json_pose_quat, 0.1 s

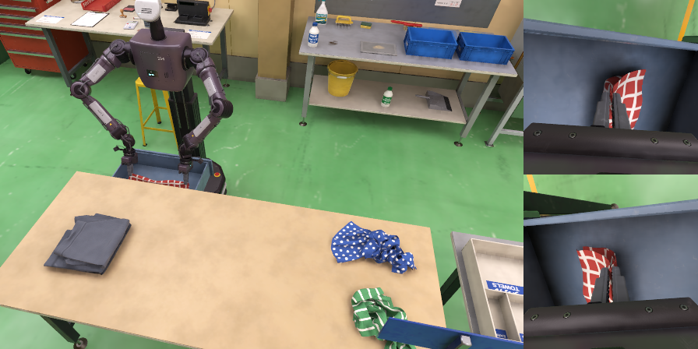R 403 -183 682, 39 0 -92, -92 0 -39, 5. L 405 167 683, 39 0 -92, 92 0 39, 4. Base. Camera 1719 853 2217, -69 -12 -72, -19 98 1
{"right": {"position": [0.403, -0.183, 0.682], "rotation": [0.139, -0.692, 0.695, -0.141], "gripper": 0.005}, "left": {"position": [0.405, 0.167, 0.683], "rotation": [0.141, 0.694, 0.692, 0.141], "gripper": 0.004}, "base": [0.000, 0.000, 0.000]}

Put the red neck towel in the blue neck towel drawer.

{"right": {"position": [0.388, -0.183, 0.666], "rotation": [0.124, -0.694, 0.698, -0.126], "gripper": 0.004}, "left": {"position": [0.390, 0.167, 0.666], "rotation": [0.125, 0.697, 0.695, 0.126], "gripper": 0.006}}
